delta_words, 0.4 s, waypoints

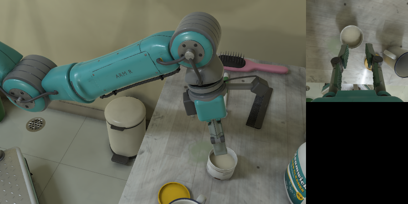R 137 504 381, 28 94 -17, -6 -16 -99, 35. Camera 619, 0 72 70, 100 0 0

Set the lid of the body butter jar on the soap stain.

R left 21 near 8 tipnear 16 ccw 20 tipleft 4 open 51
